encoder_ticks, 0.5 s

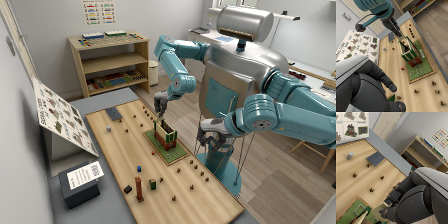R joints 114 -2 -105 80 94 -115 164, 483 -47 169, 8 -3 -100, 6 -100 4, 0, tips 15 39 124, 21 54 126, 4 53 125. L joints 106 65 -82 100 116 -73 -34, 481 264 232, 0 0 -100, -35 94 0, 12, tips 15 -27 125, 15 -66 126, 7 -43 74. Torso joints 284. Base. Camera 844 542 680, -46 -66 -59, -84 54 4
3345,2023,858,2958,3116,740,3919,0,15,39,124,21,54,126,4,53,125,3254,2787,1115,3184,3371,1219,1656,12,15,-27,125,15,-66,126,7,-43,74,284,0,0,2048

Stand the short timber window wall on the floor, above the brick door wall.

3327,2012,860,2895,3129,728,3852,0,16,46,121,21,49,123,4,50,124,3254,2787,1115,3185,3371,1218,1657,12,15,-27,125,15,-66,126,6,-44,74,284,0,0,2048
